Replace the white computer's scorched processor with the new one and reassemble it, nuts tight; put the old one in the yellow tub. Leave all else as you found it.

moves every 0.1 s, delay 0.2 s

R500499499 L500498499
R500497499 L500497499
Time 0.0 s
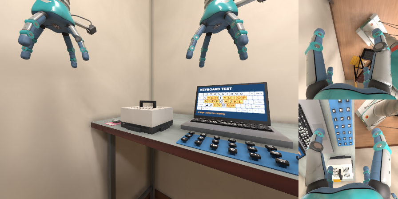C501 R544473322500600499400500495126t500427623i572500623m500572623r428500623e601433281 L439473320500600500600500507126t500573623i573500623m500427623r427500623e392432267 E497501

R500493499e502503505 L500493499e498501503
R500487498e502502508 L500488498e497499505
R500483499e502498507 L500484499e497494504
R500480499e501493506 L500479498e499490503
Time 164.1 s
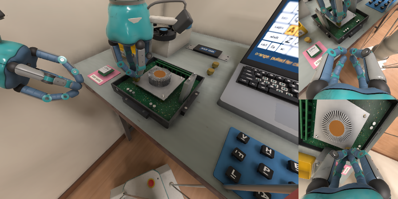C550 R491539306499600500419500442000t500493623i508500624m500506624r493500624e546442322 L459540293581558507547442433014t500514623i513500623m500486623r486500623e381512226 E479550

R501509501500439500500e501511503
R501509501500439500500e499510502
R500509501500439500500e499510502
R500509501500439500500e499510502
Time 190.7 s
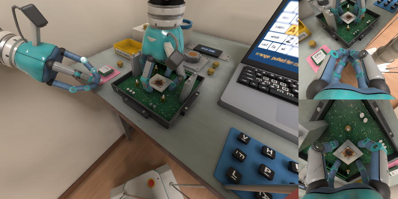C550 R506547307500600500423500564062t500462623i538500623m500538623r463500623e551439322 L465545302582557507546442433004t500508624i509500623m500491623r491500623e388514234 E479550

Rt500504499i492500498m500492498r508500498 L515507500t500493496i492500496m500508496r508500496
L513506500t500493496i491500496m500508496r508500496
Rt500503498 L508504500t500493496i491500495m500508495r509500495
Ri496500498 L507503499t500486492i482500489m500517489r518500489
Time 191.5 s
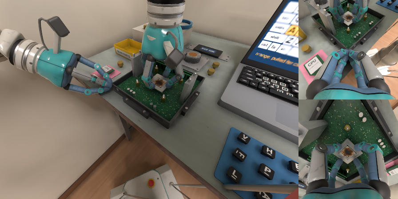C550 R506547307500600500423500564042t500472622i527500621m500527622r471500622e552439322 L471549303582557508547442433000t500506624i507500624m500495623r494500624e392516236 E479550

Rt500506498i489500497m500489496r513500496 Lt500464462i456500441
Rt500507498i488500496m500488496r514500495 Lm500542444
Rt500508498i487500496m500486496r516500495
Rt500509497i485500495m500485495r517500494
Rm500484494r518500494
Rt500510496i483500493m500482493r520500492
Rt500511496i482500493m500481492r521500492
Rt500512495i480500492m500480491r522500491
Rt500513494i479500491m500479490r523500490
Rt500514494i478500490m500478490r524500489
Rt500515494i477500490m500476489r526500489
Rt500516493i476500489m500475488r527500488
Rt500517493i475500488r528500487
Rt500517492i473500487m500473486r529500486
Rt500518491i472500486m500472485r530500485
Rt500519491i471500485m500471485r531500484
Rt500520490i470500484m500470483r532500483
Rt500521490i469500483m500469483r533500482
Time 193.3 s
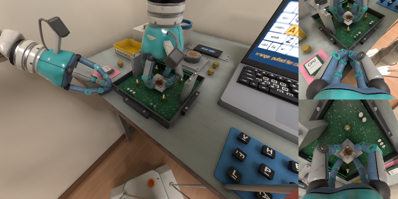C550 R506547307500600500423500564040t500473622i527500622m500527622r471500622e552439322 L471549303582557508547442433000t500504623i506500624m500496623r495500623e392516236 E479550

Rt500522489i468500482m500468482r534500481
Ri467500481m500467480r535500480
Rt500523488i466500480m500466479r536500479
Rt500524487i465500479m500465478r537500478
Rt500525487i464500478m500464478r538500477
Rt500525486i464500477m500463476r539500476
Rt500526485i463500476m500462475r540500475
Rt500527485i462500475m500462474r540500474
Rt500527484i461500474m500461473r541500472
R501500500t500528483i460500473m500460472r542500471
R501499500t500529483i460500472m500459471r543500470
R501497500t500530482i459500471m500459470r543500469
R501495500t500530481i458500469m500458469r544500468
R501493500t500531480i458500468m500457467r545500466
R500491499i457500467m500457466 Lt500464463
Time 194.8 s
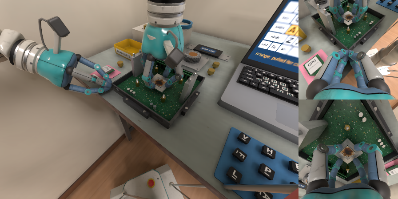C550 R506547307500600500423500564040t500473622i527500622m500527622r471500622e552439322 L471549303582557508547442433000t500504623i506500624m500496623r495500623e392516236 E479550

R501493499t500532479i456500466m500456465r546500464
R501495500t500533478i456500465m500456464r546500463
R501496500i455500464m500455463r547500462
Rt500534477i455500463m500455462r547500461
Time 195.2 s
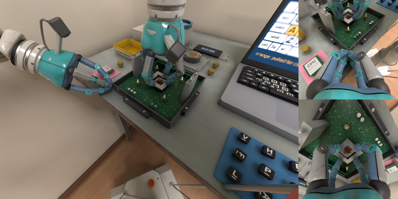C550 R506544307500600500423500564040t500473622i527500622m500527622r471500622e553437322 L471549303582557508547442433000t500504623i505500623m500496623r495500623e392516236 E479550

Rt500534476i454500461m500454460r548500459
hold
hold
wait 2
R502499500
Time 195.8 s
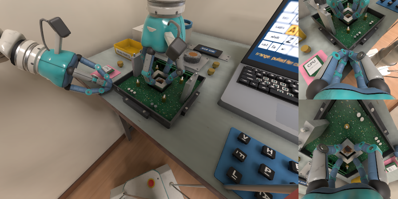C550 R506543307500600500423500564040t500473622i527500622m500527622r471500622e553437322 L471549303582557508547442433000t500504623i505500623m500496623r495500623e392516236 E479550

hold
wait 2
R501493500 L499496499t500467467i458500448m500540450r541500449
R503488501500499500500 L492492498t500481484i472500474m500527476r528500475
R507486507500498500500 L483486495t500501497i497500495m500502496r503500495
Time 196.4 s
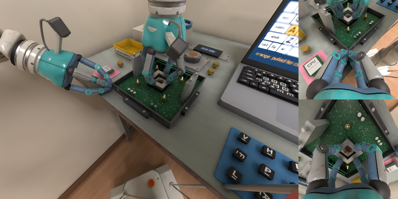C550 R507543307500600500423500564040t500473622i527500622m500527622r471500622e553437322 L471549303582557508547442433000t500504623i505500623m500496623r495500623e392516236 E479550

R512487514500497500500 L477483491t500509500i508500500m500491501r492500500
R519491521500495500500 L475482483
R525496527500493500500e529498501 L477484475
R529500532500490500500e532502501 L486491469499497498500
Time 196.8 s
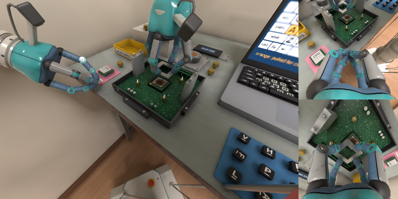C550 R510538312500600500421500561040t500473622i527500622m500527622r471500622e559434321 L463543300582557507546442433005t500510622i510500623m500491622r491500622e387513233 E479550

R531502535501488500500e533504500 L495498467497492495500
R533502537501487500500 L503503465496489492500
R534502538500486500500 L507506462495487491500
R534502539500485500500 L508507460495486490500
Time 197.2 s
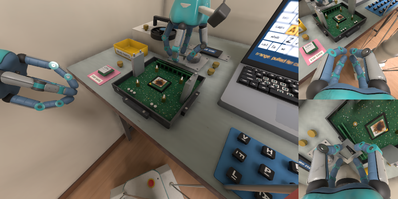C550 R523539326500600500412500548040t500473622i527500622m500527622r471500622e573434321 L458540287584553513549438439013t500514623i513500624m500487624r487500623e379513220 E479550

R534502538500485500500 L508507460495486490500
R533502538501485500500e522510497 L508507461495486490500
R534503539501485500500e517510498 L509507460494486490500
R534503539500485500500 L509507460494486490500
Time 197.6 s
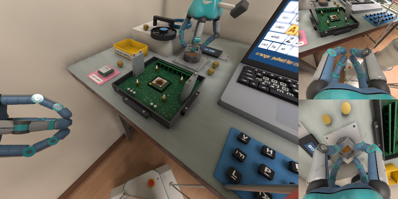C550 R539540343500600500404500528040t500473622i527500622m500527622r471500622e587439320 L462544270587542527550426455013t500514623i513500624m500487624r487500623e377517197 E479550

R533502538500485500500 L509507461495486490500
R533502537501486500500 L508506464496487491500
R531503536501488500500 L507505468496489492500
R528505532501491500500 L505504474496491494500
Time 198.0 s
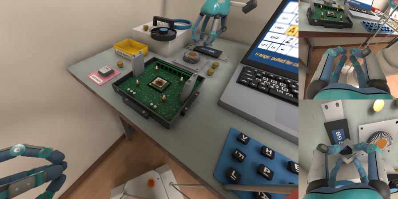C550 R554542361500600499400500506040t500473622i527500622m500527622r471500622e594445320 L466547253585532543546416472013t500514623i513500624m500487624r487500623e381517174 E479550

R523508527501493500500e497515504 L504504481498493495500
R517512520500494500500 L503502489499497497500
R511514512500496499500
R506514506501498499500
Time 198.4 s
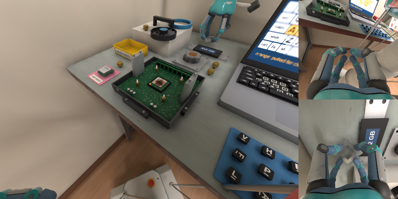C550 R565545374500600500400500494040t500473622i527500622m500527622r471500622e596452321 L468549243581527552541411481013t500514623i513500624m500487624r487500623e387515158 E479550

R501511502501499500500
hold
R500500499
hold
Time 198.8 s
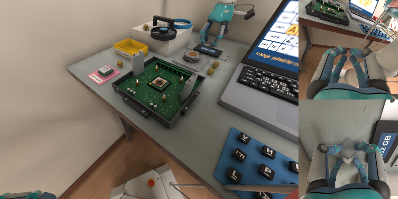C550 R567551376500600500400500491040t500473622i527500622m500527622r471500622e594457322 L468549243581527552541411481013t500514623i513500624m500487624r487500623e387515157 E479550

hold
Rt500531480i457500467m500457466r545500465
R500499499t500517492i473500486m500473486r529500485
Rt500497500i500500499m500500499r502500499
Rt500489501i511500501m500511501r491500501
R500499500t500487502i513500502m500513501r490500501
Rt500488502i512500502r488500501
R500497500t500496500i505500500m500505500r494500500
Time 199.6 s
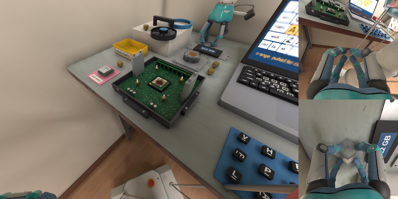C550 R567551376500600500400500491043t500471622i528500622m500528622r471500622e594457322 L468549243581527552541411481013t500514623i513500624m500487624r487500623e387515157 E479550

R500495499t500501500i500500499m500501500r499500500
R500490499500499500500i499500500
R499485498
R495479494500498500500r501500500
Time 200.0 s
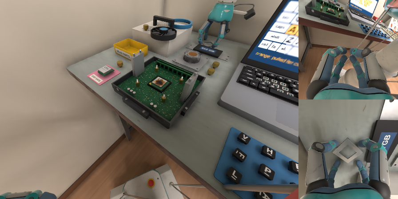C550 R567550376500600500400500491064t500461623i538500623m500538623r461500623e594457322 L468549243581527552541411481013t500514623i513500624m500487624r487500623e387515157 E479550

R490476488500496500500e504479495
R483479479500493500500
R476483471500492500500
R470488464500490500500
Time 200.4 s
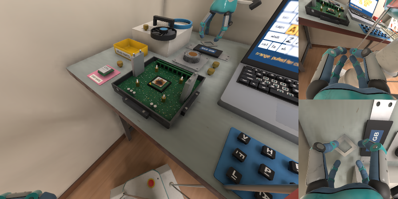C550 R565542373500600500401500487062t500462623i538500623m500538623r462500623e596451320 L468549243581527552541411481013t500514623i513500624m500487624r487500623e387515157 E479550

R466492460500488500500
R465495459499486500500e491486500
R464495458499485500500
R464495458500485500500
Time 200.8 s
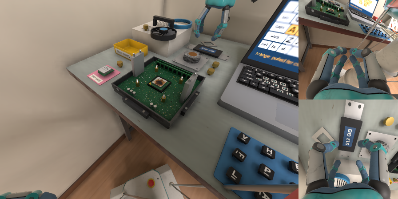C550 R552537359500600501404500472062t500463623i538500623m500538623r462500623e597444318 L468549243581527552541411481013t500514623i513500624m500487624r487500623e387515157 E479550

R465495458500485500500
R465495458499485500500
R464495458499486500500e473492505
R464495459500486500500e469492505
